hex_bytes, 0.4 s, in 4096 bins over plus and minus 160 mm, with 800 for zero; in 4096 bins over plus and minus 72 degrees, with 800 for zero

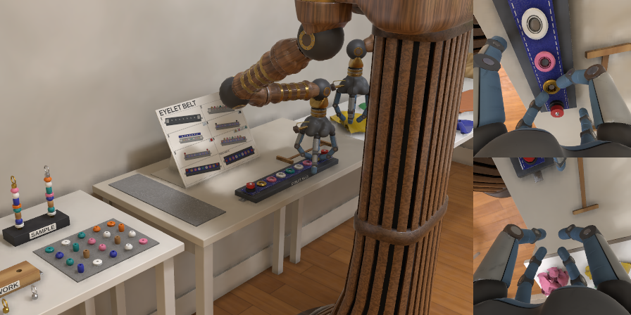R 479 796 2410, 0 100 0, 25 0 97, 42, tips 0 -31 179, 31 1 179, 0 31 179, -31 0 179. L 319 911 2238, 0 100 0, -99 0 17, 29, tips 0 25 163, 116 0 177, 0 -24 164, -115 0 177. Base. Camera 942, 0 38 93, 100 -1 0

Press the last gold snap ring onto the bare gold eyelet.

800800800800800800CA08008008008008008008008008008008008008077FF79D800800800C298008638038FD8007758017917F370580077E800800800
